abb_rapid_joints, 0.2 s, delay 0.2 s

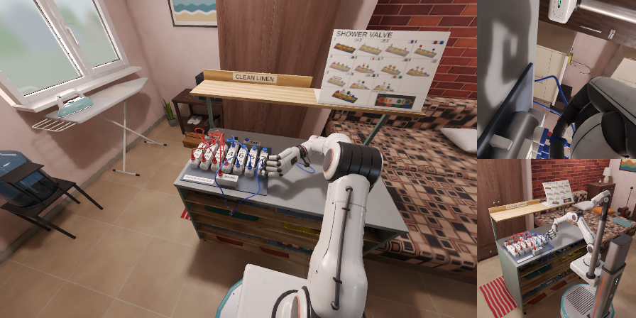R joints 5 47 78 3 138 97, 600 197 953, 12 92 -36, -99 15 6, 0, tips 22 52 154, 26 79 157, 10 64 88, -14 61 79, -32 59 72. Torso joints 470. Base. Head 14 43. Camera 22 176 1541, 71 17 -69, 23 -97 0
MoveAbsJ [4.7,47.3,78.3,3.3,138.0,97.3], vmax, fine, tool0;
g_MoveTo 0.0;
Set_thumb [22.1,51.8,154.2];
Set_index [25.9,78.7,156.6];
Set_middle [9.5,64.0,88.4];
Set_ring [-14.4,61.1,78.9];
Set_little [-31.8,59.5,71.8];
Set_torso [469.7];
Set_base [0.0,0.0,0.0];
Set_head [13.5,43.4];

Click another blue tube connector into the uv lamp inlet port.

MoveAbsJ [4.7,47.8,78.3,3.4,137.7,97.2], vmax, fine, tool0;
g_MoveTo 0.3;
Set_thumb [28.1,71.8,143.2];
Set_index [29.9,59.7,144.6];
Set_ring [-14.6,61.2,78.7];
Set_little [-30.9,59.9,71.1];
